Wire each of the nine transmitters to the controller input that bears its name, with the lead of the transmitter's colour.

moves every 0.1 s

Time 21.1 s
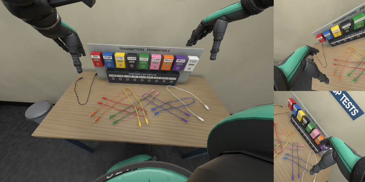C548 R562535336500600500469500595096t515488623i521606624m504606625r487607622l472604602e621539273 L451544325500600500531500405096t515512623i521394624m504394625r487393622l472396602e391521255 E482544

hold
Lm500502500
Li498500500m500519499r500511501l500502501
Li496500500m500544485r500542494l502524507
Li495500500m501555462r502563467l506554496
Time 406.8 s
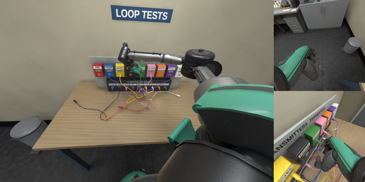C540 R496585401473587542595516529012t517528607i517566608m507544574r490541565l479539559e560534335 L359596233496589545589483543010t518471606i518435608m506456574r490459566l478461560e405530142 E459537

R473489494503482500500e499493500
R473489494504481500500
R473489494504481500500
R474490495505482499500i500500499
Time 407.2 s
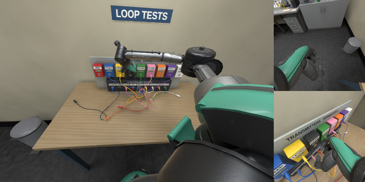C540 R486581399464585538585514550012t517528607i517566608m507544574r490540566l479539559e560532335 L359596233496589545589483543010t518471606i518435608m506456574r490459566l478461560e405530142 E459537

R474489494505482499500
R474489494506482499500
R475488494506482499500
R476487494507483499500
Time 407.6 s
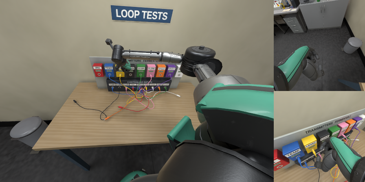C540 R473576396455583533567506574012t517528607i517566607m507544574r490540566l479539559e559532335 L359596233496589545589483543010t518471606i518435608m506456574r490459566l478461560e405530142 E459537

R477487493507483498500
R477487493508483498500
R478486493509483498500e499496500
R479486492509484498500e499495500
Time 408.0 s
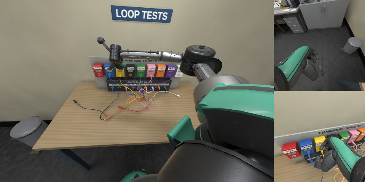C540 R463570393450581531547495588012t517528607i517566607m507544574r490540566l479539559e559531335 L359596233496589545589483543010t518471606i518435608m506456574r490459566l478461560e405530142 E459537

R480485492509484498500e499496500
R480485492510484497500e499498500
R482484493511485497500e499497500
R483484492512486497500e501495499
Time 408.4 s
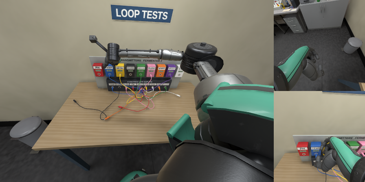C540 R455563390447579531525480595012t517528607i517566607m507544574r490540566l479539559e558528335 L359595233496589545589483543010t518471606i518435608m506456574r490459566l478461560e405530142 E459537

R484484492512486497500
R484482492513486497500
R486486492513487496500
R487483492514488497500
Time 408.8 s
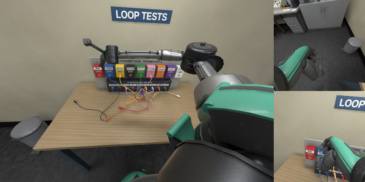C540 R448558387445576534505462592012t517528607i517566607m507544574r490540566l479539559e558529335 L359597233496589545589482543010t518471606i518435608m506456574r490459566l478461560e405530143 E459537

R488482493514488497500
R490482493514489497500
R492481493515490496500
R493482494516491496500
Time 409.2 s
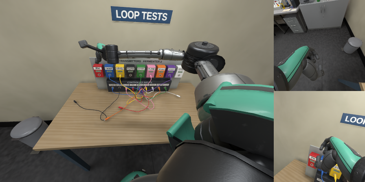C540 R443550384443571541488444582012t517528607i517566607m507544574r490540566l479539559e559528334 L359597233496589545589483543010t518471606i518435608m506456574r490459566l478461560e405530142 E459537

R494482494517492496500
R495482494517492496500
R496482495517493496500e505496499
R498482496517494496500
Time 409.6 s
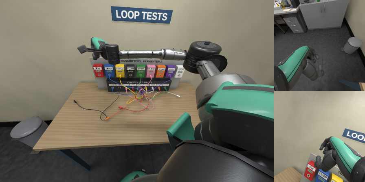C540 R441542382442564551476427564012t517528607i517566607m507544574r490540566l479539559e561527334 L359597233496589545589483543010t518471606i518435608m506456574r490459566l478461560e405530142 E459537

R499482496517495496500
R501482496517496496500
R502483497518497496500
R503484497518497496500
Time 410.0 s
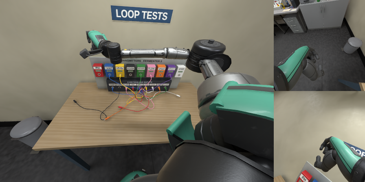C540 R441535381442555561468417545012t517528607i517566607m507544574r490540566l479539559e563526333 L359596233496589545589483543010t518471606i518435608m506456574r490459566l478461560e405530142 E459537

R504484498518498495500
R506485499518500495500
R507485499518500496500e506499497
R508486499518501496500e507497497
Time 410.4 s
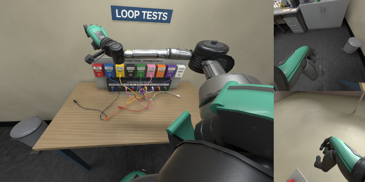C540 R444527381445539574460410518012t517528607i517566607m507544574r490540566l479539559e565526333 L359596233496589545589483543010t518471606i518435608m506456574r490459566l478461560e405530142 E459537

R509485499518502495500
R509487500518503495500
R510487500518503495500
R511489500518503494500
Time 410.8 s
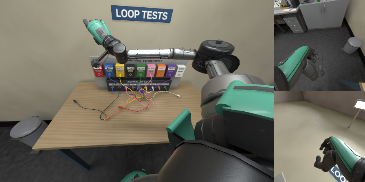C540 R447521381450524583455411499012t517528607i517566607m507544574r490540566l479539559e568526331 L359596233496589545589483543010t518471606i518435608m506456574r490459566l478461560e405530142 E459537

R512489500517504494500
R512489501517505495500
R513489501517506495500
R513491501517506494500
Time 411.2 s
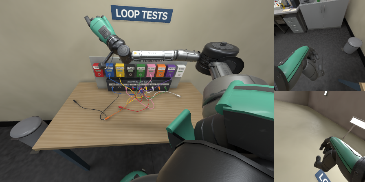C540 R453515381458504591446419478012t517528607i517566607m507544574r490540566l479539559e572527330 L359596233496589545589483543010t518471606i518435608m506456574r490459566l478461560e405530142 E459537

R514491501517507494500
R514492501516507494500
R514493501516507494500
R515494501516508493500e509500494
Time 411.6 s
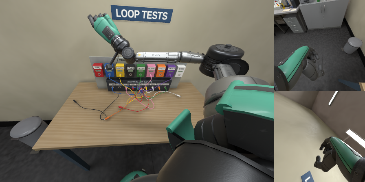C540 R459511382466485593436431466012t517528607i517566607m507544574r490540566l479539559e576528329 L359596233496589545589483543010t518471606i518435608m506456574r490459566l478461560e405530142 E459537

R515495501515508493500e509500495
R515494500515508494500e509501495
R514496500515509493500
R514496501515509493500
